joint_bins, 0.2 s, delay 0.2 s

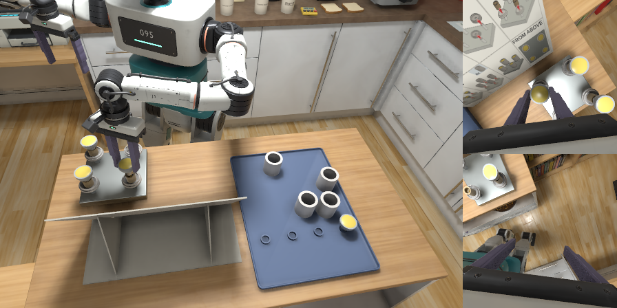R joints 110 69 -72 136 -56 109 -106, 259 -259 232, 0 0 -100, 0 -100 0, 128. L joints 93 28 -83 94 87 -96 70, 500 108 138, 12 1 -99, 7 -100 0, 48. Torso joints 368. Base. Camera 928 560 837, -63 -20 -75, -35 93 5

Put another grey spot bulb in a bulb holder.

128 128 128 128 128 128 128 255 125 128 127 128 126 130 128 78 128 128 128 128
